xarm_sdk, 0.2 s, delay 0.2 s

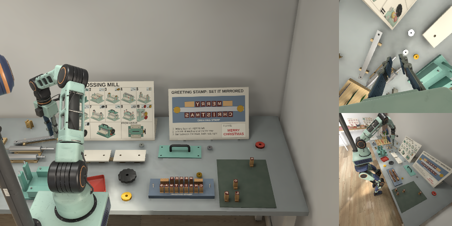R 540 265 913, 0 0 -100, -52 -85 0, 26. Base. Camera -850 -432 2015, 81 8 -58, 6 -100 -4
arm.set_servo_cartesian([539.9, 264.8, 912.8, 179.9, -0.2, -31.3])
arm.set_gripper_position(160)
base.move(0.0, 0.0, 0.0)

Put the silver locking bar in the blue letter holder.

arm.set_servo_cartesian([541.7, 263.3, 912.6, 180.0, -0.1, -32.8])
base.move(-0.2, 2.5, 0.5)
